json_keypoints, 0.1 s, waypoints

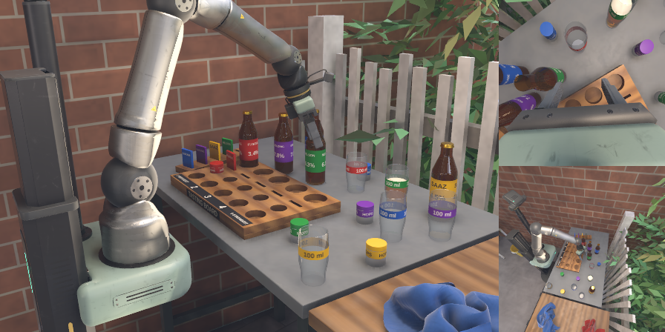R 563 52 158, 30 -15 -94, -45 -89 0, 75. Base. Camera -235 -1000 522, 47 83 -32, 86 -50 -3
{"arm": {"points": [526.8, 69.3, 270.8, 584.3, 93.8, 158.0, 541.7, 9.2, 157.6]}, "base": [0.0, 0.0, 0.000]}

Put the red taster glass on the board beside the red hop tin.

{"arm": {"points": [595.4, 34.9, 269.2, 652.9, 59.9, 156.5, 611.7, -25.3, 156.3]}}
